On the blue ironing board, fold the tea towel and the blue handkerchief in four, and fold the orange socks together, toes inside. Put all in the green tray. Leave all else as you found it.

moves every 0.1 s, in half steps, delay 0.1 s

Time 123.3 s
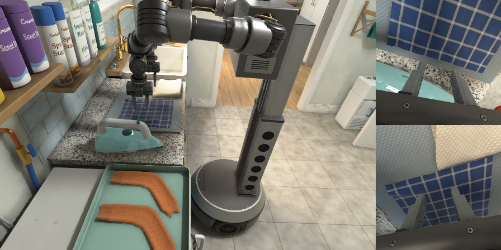C537 R457647530500598482600500499044e487548588 L456644468499600500600501505044e480540423

L504500500500508498500
hold
L500500500
hold
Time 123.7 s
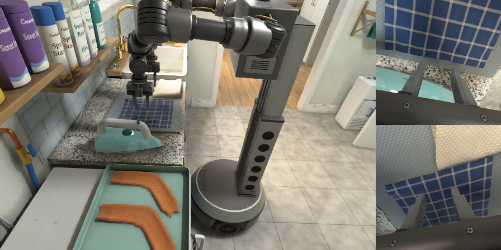C537 R457647530500598482600500499044e487548588 L456644468500600500600500499044e480540423

hold
hold
hold
L500500498
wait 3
R499520494 L500524504
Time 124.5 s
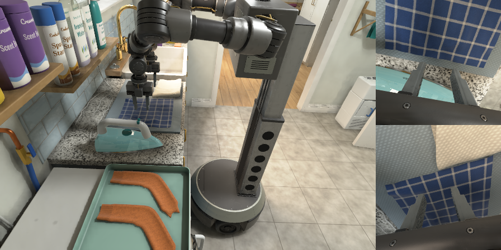C537 R457647530500598482600500499044e487548588 L456644467500600500600500499044e480540423

R500542486 L499552508
R498564482 L501578510
R496572481500498500500 L499586510500498500500e492572517
R497568488 L499578506
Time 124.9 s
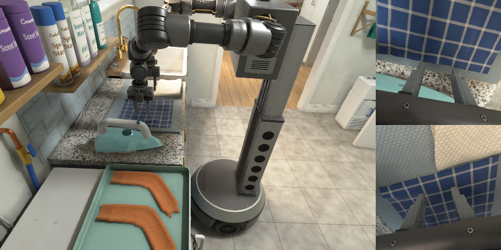C537 R457654527500598482600500499044e486554584 L456653469500600500600500499044e479546425

R501554494 L500560502e500560504
R500538500 L500540500
R502528500 L504528500
R500516500 L502514500
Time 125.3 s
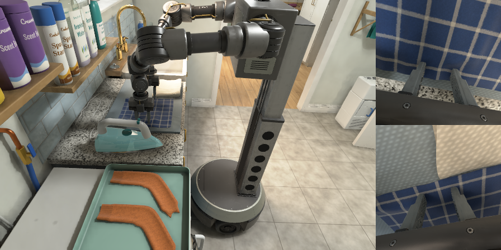C537 R456666526500598482600500500044e486563580 L456667469501600500600499500044e479559427

L500506500
hold
hold
R500504500
R500506500 L500506500
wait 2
R500506500500500500490 L500506500500500500490
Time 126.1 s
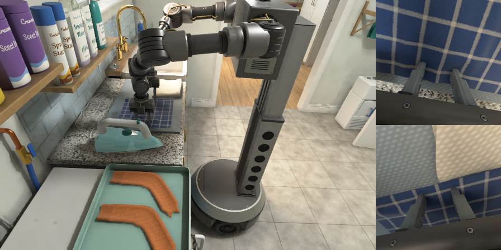C537 R457668526500598482600500500044e486565580 L456668469500600500600500500044e479560428

R500506500500500500490 L500506500500500500490
R500506500500500500490 L500506500500500500490
R498506502500500500490 L500506500500500500490
R498506502500500500490 L500506500500500500490
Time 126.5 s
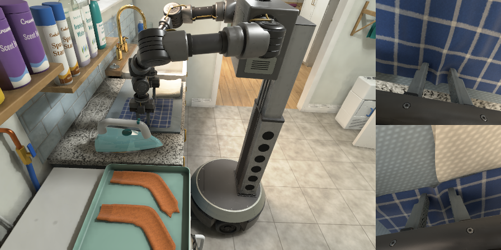C537 R457668526500598482600500500033e486565580 L456668469500600499600500500034e479560428

R498506502502500500490 L498506500500500500490
R498506502502500500490 L498506498502500500490
R498506500500500500492 L498506498502500500490
R498506500500500500493 L500506498500500500492
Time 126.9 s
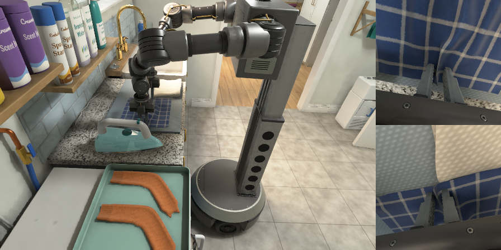C537 R457668526500599483600500500014e486564579 L456668470500600500600500500015e479560427

R498506500500500500495 L500506500500500500493
hold
hold
hold
